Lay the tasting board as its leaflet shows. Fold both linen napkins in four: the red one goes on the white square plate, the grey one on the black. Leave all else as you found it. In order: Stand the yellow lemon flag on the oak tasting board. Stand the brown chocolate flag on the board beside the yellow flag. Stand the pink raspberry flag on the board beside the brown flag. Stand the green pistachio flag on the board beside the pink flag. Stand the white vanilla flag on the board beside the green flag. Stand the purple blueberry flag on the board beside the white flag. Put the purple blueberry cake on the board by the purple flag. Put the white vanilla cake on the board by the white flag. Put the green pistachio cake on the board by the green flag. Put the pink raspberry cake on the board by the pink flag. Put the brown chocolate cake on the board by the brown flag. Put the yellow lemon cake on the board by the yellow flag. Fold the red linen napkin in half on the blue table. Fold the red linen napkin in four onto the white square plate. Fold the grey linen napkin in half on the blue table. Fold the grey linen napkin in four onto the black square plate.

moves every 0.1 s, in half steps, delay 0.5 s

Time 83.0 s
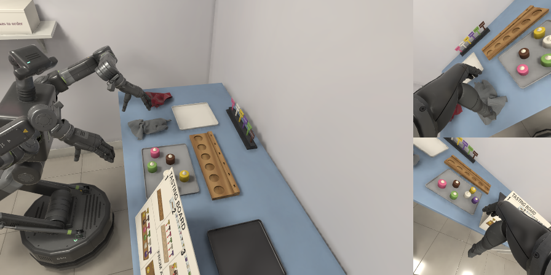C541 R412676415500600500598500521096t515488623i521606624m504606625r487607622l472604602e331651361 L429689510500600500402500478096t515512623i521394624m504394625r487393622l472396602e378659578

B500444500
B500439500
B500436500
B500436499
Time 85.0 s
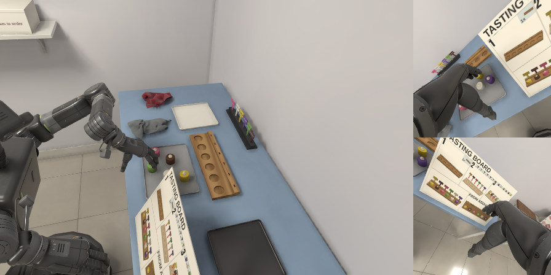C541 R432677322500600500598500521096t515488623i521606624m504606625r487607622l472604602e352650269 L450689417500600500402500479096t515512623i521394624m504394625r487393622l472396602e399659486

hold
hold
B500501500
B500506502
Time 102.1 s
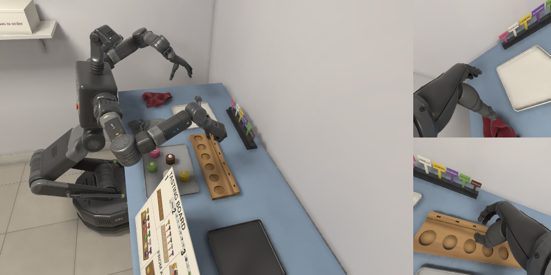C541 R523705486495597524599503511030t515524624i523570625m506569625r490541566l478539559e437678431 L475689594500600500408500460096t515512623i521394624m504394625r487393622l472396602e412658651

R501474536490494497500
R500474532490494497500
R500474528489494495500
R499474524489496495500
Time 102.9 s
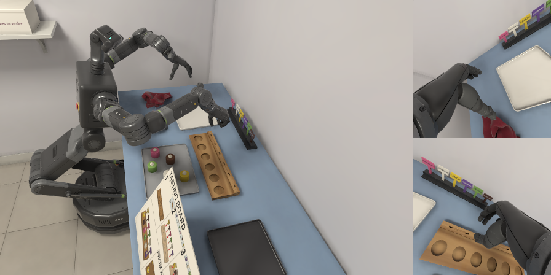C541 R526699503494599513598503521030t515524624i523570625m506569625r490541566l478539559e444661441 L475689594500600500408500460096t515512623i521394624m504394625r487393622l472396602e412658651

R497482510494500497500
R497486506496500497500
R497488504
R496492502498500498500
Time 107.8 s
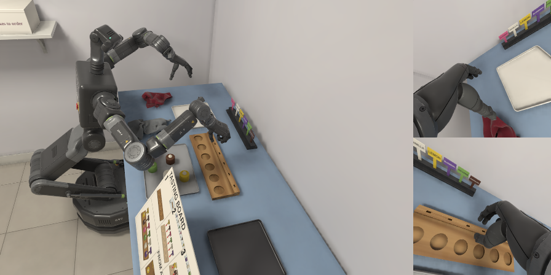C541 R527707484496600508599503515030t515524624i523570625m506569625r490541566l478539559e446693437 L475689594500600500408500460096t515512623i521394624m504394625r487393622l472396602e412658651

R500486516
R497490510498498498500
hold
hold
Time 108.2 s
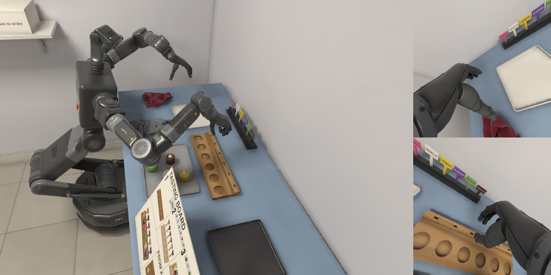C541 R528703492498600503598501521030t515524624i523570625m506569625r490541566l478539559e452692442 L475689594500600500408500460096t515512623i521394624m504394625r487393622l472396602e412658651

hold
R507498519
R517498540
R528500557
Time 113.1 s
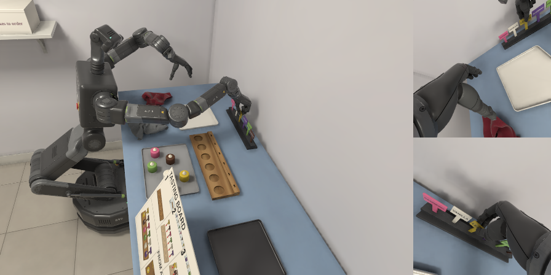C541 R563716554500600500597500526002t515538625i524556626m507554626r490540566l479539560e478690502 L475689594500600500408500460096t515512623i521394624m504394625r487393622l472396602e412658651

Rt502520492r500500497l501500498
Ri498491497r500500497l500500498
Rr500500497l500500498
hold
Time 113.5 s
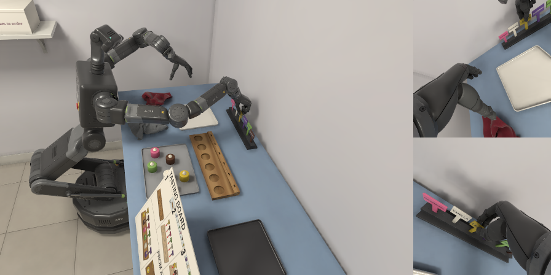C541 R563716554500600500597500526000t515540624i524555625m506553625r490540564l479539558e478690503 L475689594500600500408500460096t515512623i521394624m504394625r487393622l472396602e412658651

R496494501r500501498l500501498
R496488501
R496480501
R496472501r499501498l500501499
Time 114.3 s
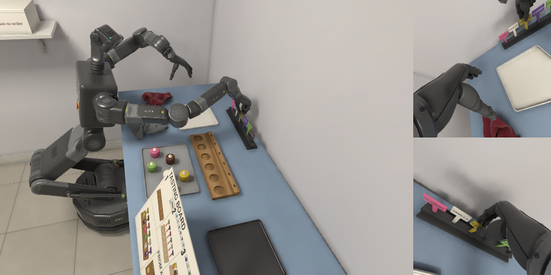C541 R563716554500600500597500526000t515541624i523556625m506553625r490541558l479541552e478690503 L475689594500600500408500460096t515512623i521394624m504394625r487393622l472396602e412658651

R498476500
R496484501
R496492501
hold
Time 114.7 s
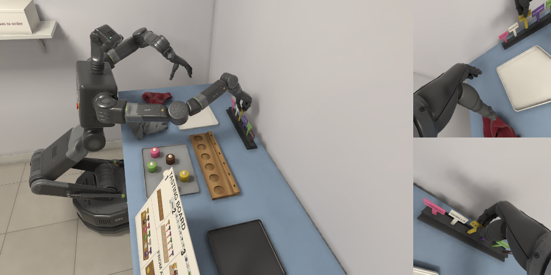C541 R562710554500600500597500526000t515541624i523556625m506553625r490542556l478542551e478687504 L475689594500600500408500460096t515512623i521394624m504394625r487393622l472396602e412658651

hold
R482498486500498500500e502506471
R466498472
R452498460500496498500
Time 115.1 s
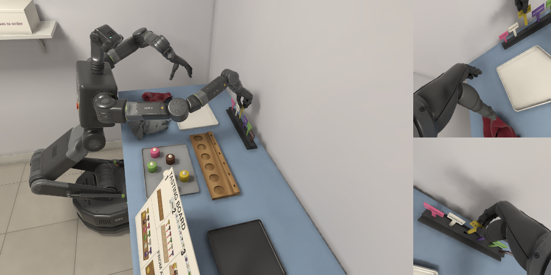C541 R563706554500600500597500526000t515541624i523556625m506553625r490543556l478542551e478684505 L475689595500600500408500460096t515512623i521394624m504394625r487393622l472396602e412658651

R444496455502494498500
R435498448502494500500
R431498447502492500500
R430500445502492500500t501519492
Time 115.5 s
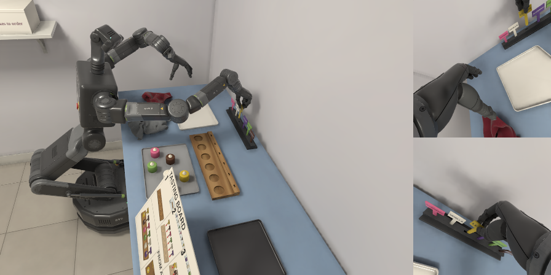C541 R561706553500600500596500527000t515541624i523556625m506553625r490543556l478542551e478684503 L475689595500600500408500460096t515512623i521394624m504394625r487393622l472396602e412658651

R428500443502492500500e471512413
R428498443500492500500
R430498445500492500500
R435498448502494500500
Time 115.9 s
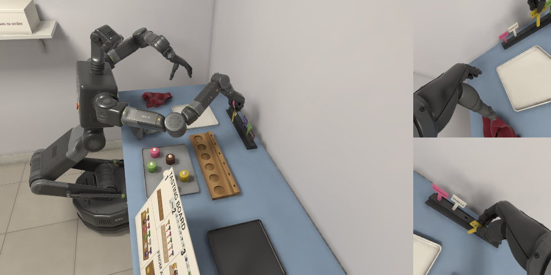C541 R549706543502600501595498530000t515541624i523556625m506553625r490543556l478542551e477690485 L475689594500600500408500460096t515512623i521394624m504394625r487393622l472396602e412658651

R441498451502494500500
R448498458500494500500
R457500467500496500500
R473506479
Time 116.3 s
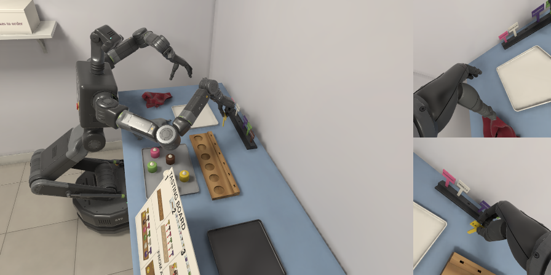C541 R535706531503600502593496535000t515541624i523556625m506553625r490543556l478542551e470694467 L475689594500600500408500460096t515512623i521394624m504394625r487393622l472396602e412658651

R487514492
R494518497
R494518499
R494510499500498500500
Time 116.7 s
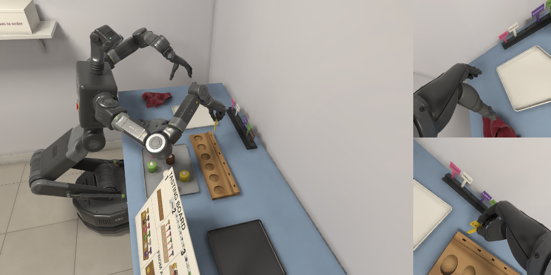C541 R524706522504600503592495539000t515541624i523556625m506553625r490543556l478542551e462695453 L475689594500600500408500460096t515512623i521394624m504394625r487393622l472396602e412658651

R496500501
hold
hold
hold
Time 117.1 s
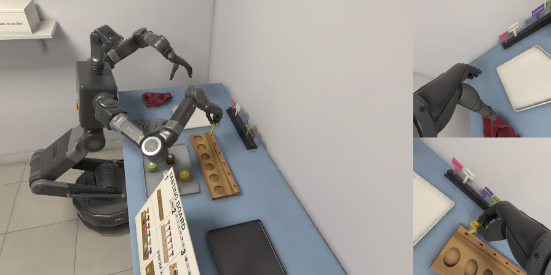C541 R522710520504600503592495539000t515541624i523556625m506553625r490543556l478542551e459696449 L475689595500600500408500460096t515512623i521394624m504394625r487393622l472396602e412658651

hold
hold
R498498502
hold
hold
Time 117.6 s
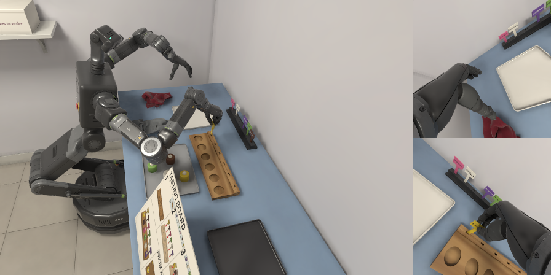C541 R522711520504600503591495540000t515541624i523556625m506554625r490543556l478542551e458696448 L475689594500600500408500460096t515512623i521394624m504394625r487393622l472396602e412658651

hold
R498500500
R498504500
R498508500
R496510502
R496510502
R498510502
R498508500
R498508500
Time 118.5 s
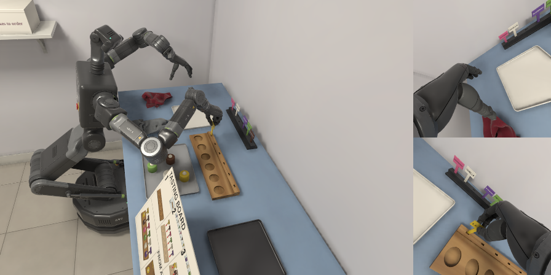C541 R522712520504600503591495540000t515541624i523556625m506554625r490543556l478542551e458696448 L475689594500600500408500460096t515512623i521394624m504394625r487393622l472396602e412658651

hold
hold
Rt501518493i498490496m500489494
hold
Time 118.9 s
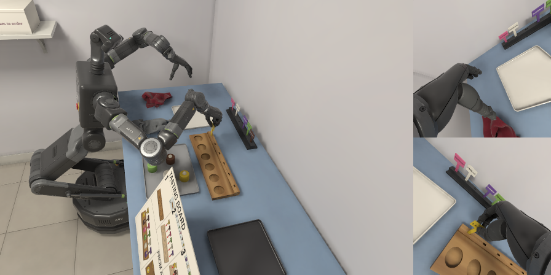C541 R522715520504600503591495540000t515541624i523556625m506554625r490543556l478542551e457697448 L475689594500600500408500460096t515512623i521394624m504394625r487393622l472396602e412658651

Rt500514495i499493497m500492496
Rt500505498i500498499m499497499
Rt500500499i500501500m499501500
Rt500499500i500502500m499501500
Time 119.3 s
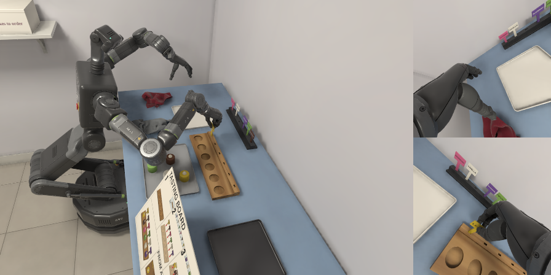C541 R522716520504600503591495540000t515541624i523556625m506554625r490543556l478542551e457697447 L475689594500600500408500460096t515512623i521394624m504394625r487393622l472396602e412658651

Rt500499500i500502500m499502500
Rt500498500i500503500m499502500
Rt500494500i500506500m500506500r500499501l500499501
Rt500489500i500511500m500511499r500499502l500499504
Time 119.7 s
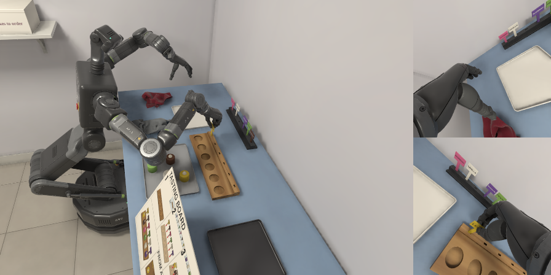C541 R522716520504600503591495540000t515539624i523556625m506554626r490543556l478542551e457697447 L475689594500600500408500460096t515512623i521394624m504394625r487393622l472396602e412658651

Ri500508500r500498506l500499503
Ri500503500m501506500r500499504l501499505
Rr500499506l501499504
Rr500499505l501499504
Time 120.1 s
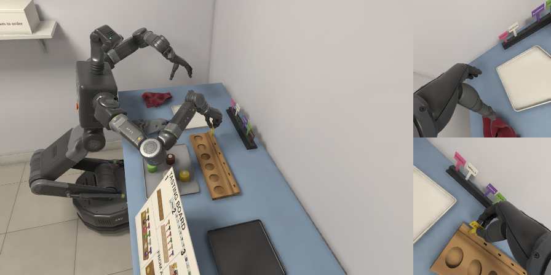C541 R522716520504600503591495540005t514537624i523559625m505557626r490543556l478542551e457697447 L475689594500600500408500460096t515512623i521394624m504394625r487393622l472396602e412658651

Rr500499503l500500502
Rr500500502l500500501
hold
hold
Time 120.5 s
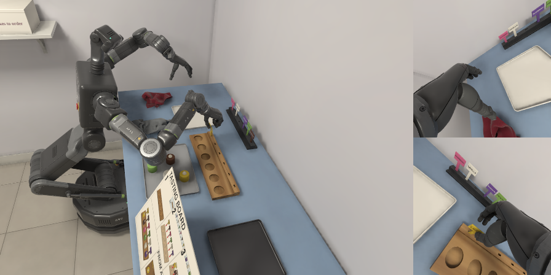C541 R522716520504600503591495540025t514527624i523567625m506567625r490541561l478540556e457697447 L475689594500600500408500460096t515512623i521394624m504394625r487393622l472396602e412658651

R496482501
R496466501
R498456502
R500460502
R514474498500502500500
R532488496500504500500
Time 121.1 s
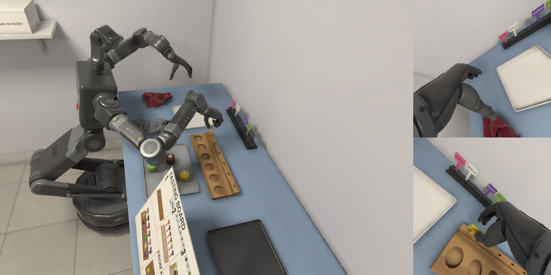C541 R522716520504600503591495540025t514527624i523567625m506567625r490540566l478539559e457697447 L475689594500600500408500460096t515512623i521394624m504394625r487393622l472396602e412658651

R547498492498504500500
R555498491498504500500
R563496490498506500500
R567496489498506500500e525490535
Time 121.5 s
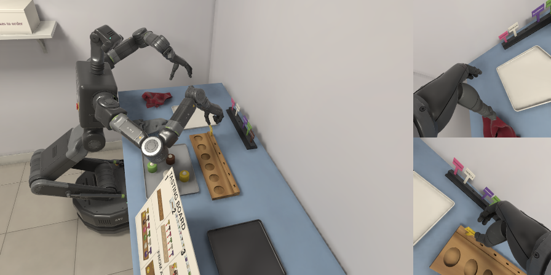C541 R522709520504600503591495540025t514527624i523567625m506567625r490540566l478539559e459696449 L475689594500600500408500460096t515512623i521394624m504394625r487393622l472396602e412658651

R571496491498506502500
R573496488500506500500
R575496488500508500500
R577496488498508500500
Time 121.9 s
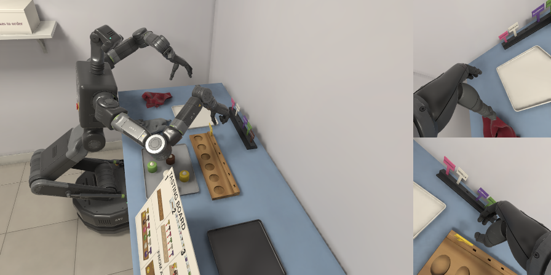C541 R531708518503600502592496538025t514527624i523567625m506567625r490540566l478539559e462696454 L475689594500600500408500460096t515512623i521394624m504394625r487393622l472396602e412658651

R575494490498506500500
R571496489498506498500
R565496490498506498500
R561494490498506498500
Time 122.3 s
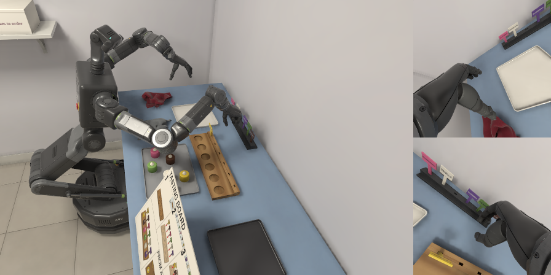C541 R546707516501600502594498534025t514527624i523567625m506567625r490540566l478539559e468694462 L475689594500600500408500460096t515512623i521394624m504394625r487393622l472396602e412658651

R552494493
R542496495498504498500
R522496497
R506496499500502498500
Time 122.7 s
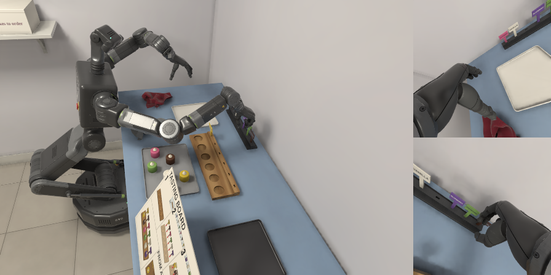C541 R562707513500600501596500530025t514527624i523567625m506567625r490540566l478539559e474690475 L475689595500600500408500460096t515512623i521394624m504394625r487393622l472396602e412658651

hold
hold
hold
hold
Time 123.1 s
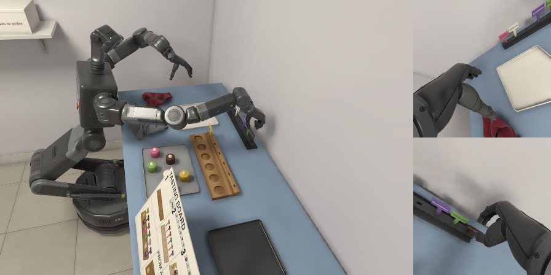C541 R573707511499600500596501527025t514527624i523567625m506567625r490540566l478539559e477681490 L475689594500600500408500460096t515512623i521394624m504394625r487393622l472396602e412658651

R494496501
R492496501
hold
hold
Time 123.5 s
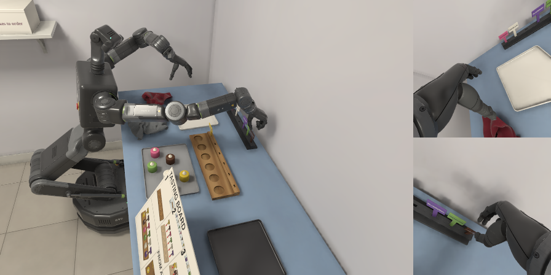C541 R575707511500600500597500526025t514527624i523567625m506567625r490540566l478539559e477679493 L475689594500600500408500460096t515512623i521394624m504394625r487393622l472396602e412658651

hold
R496506502
R496518502
R496528501
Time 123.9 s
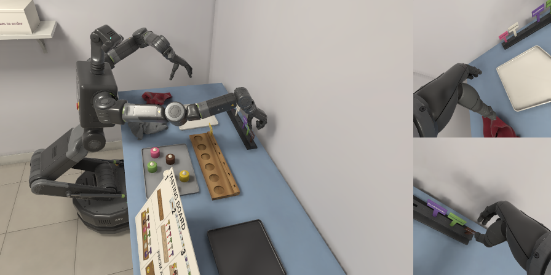C541 R574707511500600500597500526025t514527624i523567625m506567625r490540566l478539559e477680492 L475689594500600500408500460096t515512623i521394624m504394625r487393622l472396602e412658651

R496530499
R496528501
R494524501
R494512501
hold
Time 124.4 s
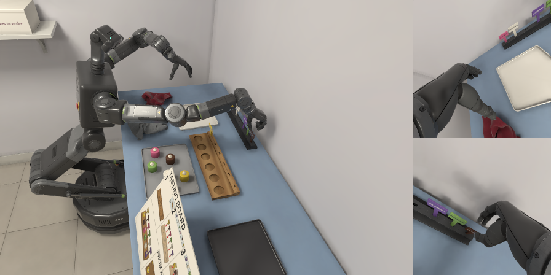C541 R574709512500600500597500526025t514527624i523567625m506567625r490540566l478539559e477681491 L475689595500600500408500460096t515512623i521394624m504394625r487393622l472396602e412658651

R496496502
Rt501503500i501499500m500497500
Rt501505500i501497500m500495500
Ri500497500m500495500
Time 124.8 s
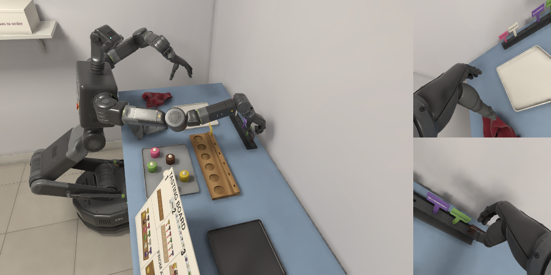C541 R574716511500600500597500526025t514527624i523567625m506567625r490540566l478539559e477686489 L475689594500600500408500460096t515512623i521394624m504394625r487393622l472396602e412658651

Rt500504500i500496500m500495500
Rt500504500i500496500m500495500
Rt500504500i500496500m500495500
Rt500504500i500496500m500495500
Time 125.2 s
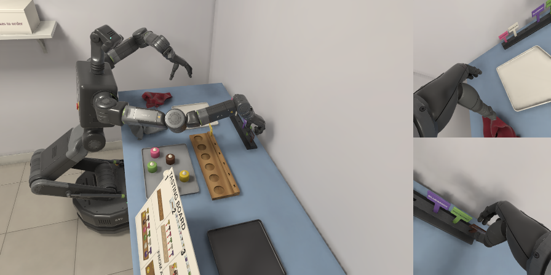C541 R574716511500600500597500526024t515527624i523567625m506567625r490540566l478539559e477687488 L475689594500600500408500460096t515512623i521394624m504394625r487393622l472396602e412658651

Rt500504500i500496500m500495500
Rt500504500i500496500m500495500
Rt500504500i500496500m500495500
Rt499500500i500496500m500499499
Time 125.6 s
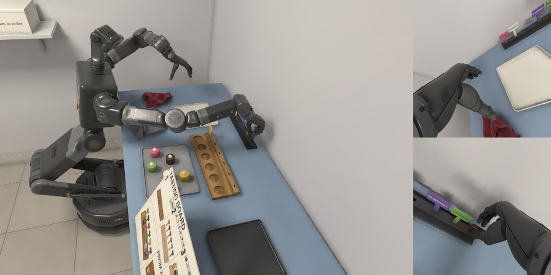C541 R574716511500600500597500526013t515533624i524562625m506560625r490540566l478539559e477687488 L475689594500600500408500460096t515512623i521394624m504394625r487393622l472396602e412658651

Rt500502499i499500500m500498499
Rt501510497i499498499m499495498r500500499l500500499
Rt502518493i499495497m499491496r500500497l501500497
Rt502521492i498491497m499490495
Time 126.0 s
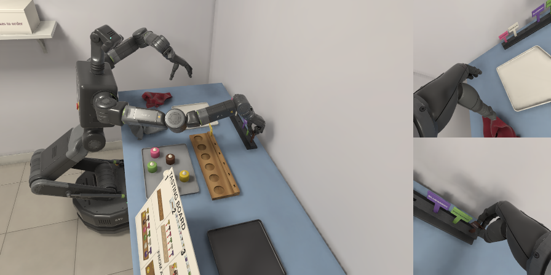C541 R574716511500600500597500526003t515538624i524557625m506554626r490540566l478539559e477687488 L475689594500600500408500460096t515512623i521394624m504394625r487393622l472396602e412658651

Rm499490494r500500497l501501497
Rr500500497
Rt501519492i499491496r500500497l500500498
Rr500500497l500500498
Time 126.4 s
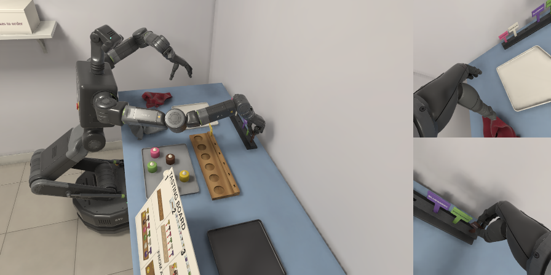C541 R574716511500600500597500526001t515538624i523556625m506553626r490540566l478539559e477687488 L475689594500600500408500460096t515512623i521394624m504394625r487393622l472396602e412658651

hold
Ri498492497r500501497l500501498
R496490501
R496480501
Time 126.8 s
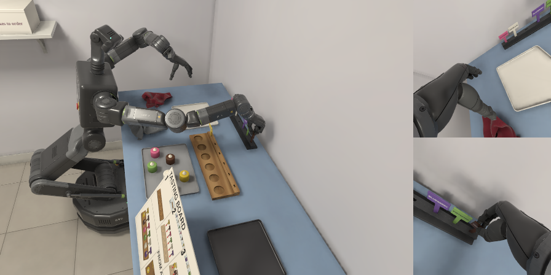C541 R574716511500600500597500526000t516540624i523555625m506552625r490540562l479540555e477687488 L475689594500600500408500460096t515512623i521394624m504394625r487393622l472396602e412658651

R496468502r499501499l500501499
R496460502
R494460501
R494464501r500501499l500500499
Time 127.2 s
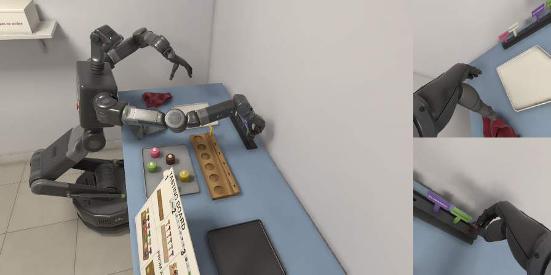C541 R574716511500600500597500526000t515540624i524555625m506552625r490541559l479540553e477687488 L475689594500600500408500460096t515512623i521394624m504394625r487393622l472396602e412658651

R494474501
R496486501
R496494501
hold
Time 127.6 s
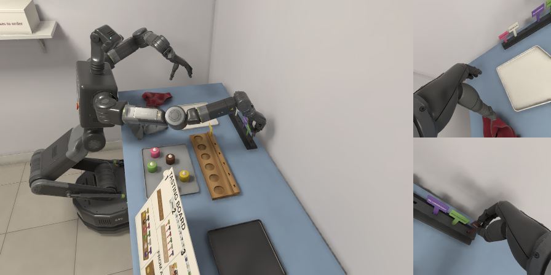C541 R575711511500600500597500526000t515540624i524555625m506552625r490542557l478542552e477683490 L475689594500600500408500460096t515512623i521394624m504394625r487393622l472396602e412658651

hold
R477496497500498500500
R459496495500496498500
R442498489500496498500e482546410
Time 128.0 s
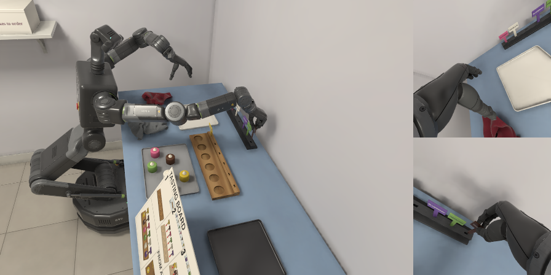C541 R574706511500600500597500526000t515540624i524555625m506552625r490543556l478542551e477679492 L475689595500600500408500460096t515512623i521394624m504394625r487393622l472396602e412658651

R434498490502494498500
R426498489502492500500
R420498490502492500500
R418496489500492500500
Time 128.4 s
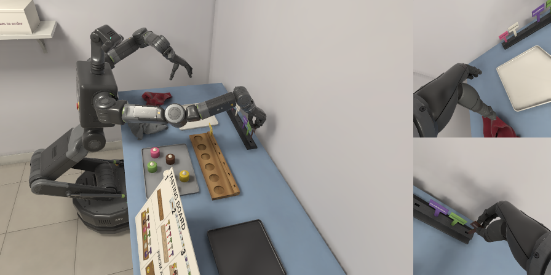C541 R572706511500600500596500527000t515540624i524555625m506552625r490543556l478542551e477681490 L475689595500600500408500460096t515512623i521394624m504394625r487393622l472396602e412658651

R418496489500492500500
R418496489502492500500
R420496488502492500500
R424496490502492500500
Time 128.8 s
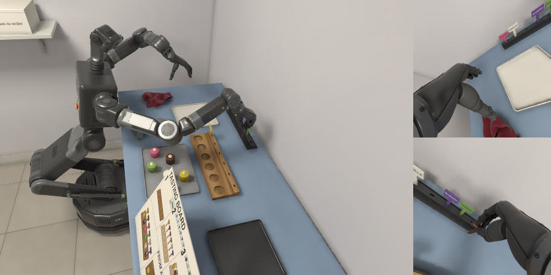C541 R559706509502600500595498531000t515540624i524555625m506552625r490543556l478542551e472690471 L475689594500600500408500460096t515512623i521394624m504394625r487393622l472396602e412658651

R430498491500492500500
R440498492500494500500
R451498492500496500500t500518493i498491496m499490495
R467506496e477494475
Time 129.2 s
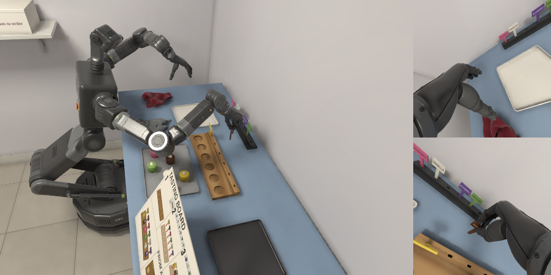C541 R543706506504600501593496536000t515540624i524555625m506552625r490543556l478542551e464694457 L475689594500600500408500460096t515512623i521394624m504394625r487393622l472396602e412658651

R482516498e484496482
R490520499
R492518501
R494510499
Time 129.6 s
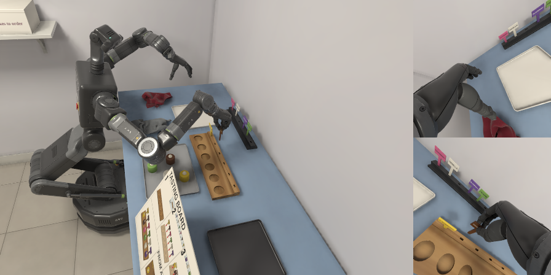C541 R530706504505600501591495540000t515540624i524555625m506552625r490543556l478542551e456694446 L475689594500600500408500460096t515512623i521394624m504394625r487393622l472396602e412658651

hold
R496498501
hold
R498498502
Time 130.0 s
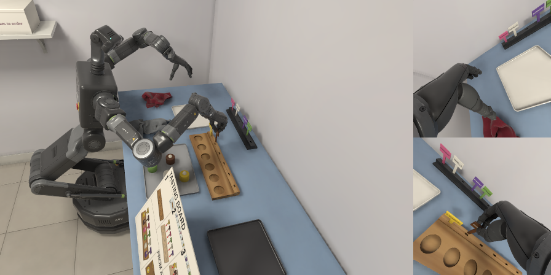C541 R527710504505600501591495541000t515540624i523555625m505552626r490543556l478542551e452694442 L475689595500600500408500460096t515512623i521394624m504394625r487393622l472396602e412659651

hold
R498500502
R498502502
R498506502
R498508502
R498510500
